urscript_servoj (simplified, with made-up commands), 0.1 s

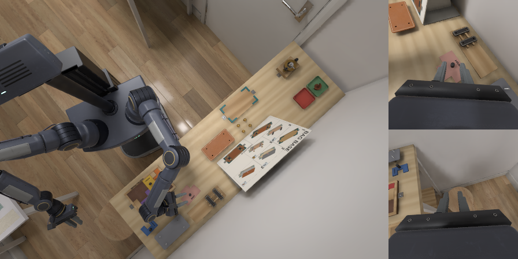R joints 86 23 60 126 28 -8 103, 458 -382 113, 74 2 -67, 3 -100 0, 21. L joints -1 72 38 70 82 -102 133, 596 155 72, 20 72 -66, 96 -27 0, 32. Torso joints 531. Base. Camera 391 305 1256, -9 5 -100, 45 90 1
right: servoj([1.5050, 0.4066, 1.0491, 2.1938, 0.4846, -0.1315, 1.7959])
right: rq_move(205)
left: servoj([-0.0184, 1.2535, 0.6653, 1.2283, 1.4354, -1.7754, 2.3130])
left: rq_move(180)
set_torso([0.531])
set_base([0.000, 0.000, 0.0000])

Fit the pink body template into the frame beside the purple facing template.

right: servoj([1.5059, 0.4068, 1.0498, 2.1937, 0.4841, -0.1312, 1.7958])
left: servoj([-0.0078, 1.2586, 0.6598, 1.2316, 1.4267, -1.7633, 2.3166])
set_base([0.000, 0.000, -0.0003])
